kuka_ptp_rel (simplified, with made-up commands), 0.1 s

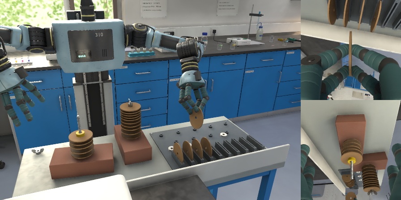R joints 119 56 -116 91 -57 73 38, 522 -231 224, 7 37 -93, -99 17 0, 112, tips 19 -66 131, 19 66 131, -19 66 131, -19 -66 131. L joints 62 62 -57 104 63 -68 -44, 598 286 181, 59 -11 -80, -6 98 -18, 0, tips 18 6 131, 19 -8 131, -19 -7 131, -19 6 130. Torso joints 679. Base. Camera 1255 -88 534, -87 28 -39, 31 95 0

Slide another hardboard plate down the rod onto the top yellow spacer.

L: PTP_REL {A1 -0.38, A2 -0.93, A3 1.05, A4 3.16, A5 -1.55, A6 0.44, A7 6.52}
